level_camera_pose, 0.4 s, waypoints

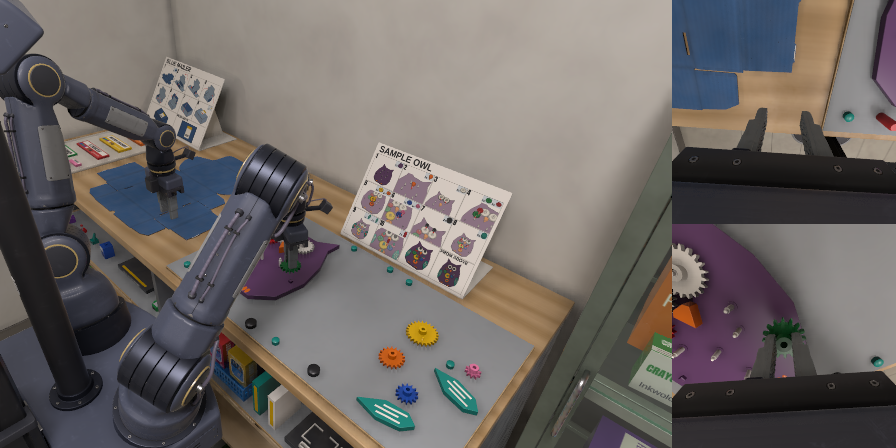R -66 704 901, 1 100 0, 42 0 -91, 18. L -416 687 1070, 0 100 0, 74 0 -67, 38. Base. Camera 799, 4 55 84, 100 -7 0
R484676475501600500542500409018 L396672518500600500574500433038 B500500500

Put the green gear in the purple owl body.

R462677507501600500540500408000
